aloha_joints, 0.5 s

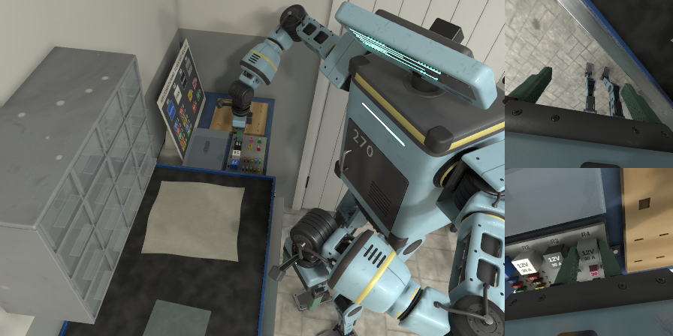R joints 37 92 -69 110 77 -53 53, 255 -518 39, 0 0 -100, -50 -86 0, 32. L joints 95 46 -84 111 90 -95 65, 415 207 252, 0 0 -100, 0 -100 0, 110. Torso joints 518. Base. Camera 727 544 1098, -31 -61 -73, -91 41 5
[1.651, 0.805, -1.463, 1.933, 1.566, -1.651, 1.127, 1.00, 0.654, 1.611, -1.202, 1.925, 1.343, -0.932, 0.926, 0.29, 0.518, 0.000, 0.000, 0.000]

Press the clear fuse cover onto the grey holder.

[1.650, 0.805, -1.464, 1.933, 1.565, -1.650, 1.127, 1.00, 0.669, 1.638, -1.182, 1.951, 1.370, -0.959, 0.918, 0.33, 0.518, 0.000, 0.000, 0.000]
